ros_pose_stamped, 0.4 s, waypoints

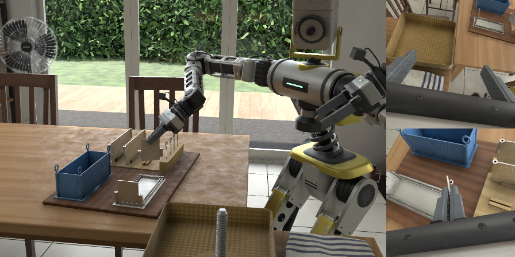R 488 -282 146, 74 -15 -66, -19 -98 0, 2. L 339 357 367, 63 -48 -62, -63 -77 -4, 110. Base. Camera 1099 1088 635, -47 -83 -29, -87 49 1
right_pose: {position: {x: 0.4881, y: -0.2819, z: 0.1462}, orientation: {x: 0.906, y: -0.089, z: 0.411, w: 0.041}}
right_gripper: {position: 0.0020}
left_pose: {position: {x: 0.3388, y: 0.3572, z: 0.3673}, orientation: {x: 0.844, y: -0.311, z: 0.418, w: 0.129}}
left_gripper: {position: 0.1100}
base: {forward: 0.0000, left: 0.0000, turn_left: 0.000}

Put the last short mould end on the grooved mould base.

right_pose: {position: {x: 0.4950, y: -0.2496, z: 0.1407}, orientation: {x: 0.882, y: -0.227, z: 0.401, w: 0.103}}
right_gripper: {position: 0.0002}
left_pose: {position: {x: 0.3383, y: 0.3579, z: 0.3671}, orientation: {x: 0.844, y: -0.311, z: 0.418, w: 0.129}}
base: {forward: 0.0002, left: 0.0001, turn_left: 0.001}
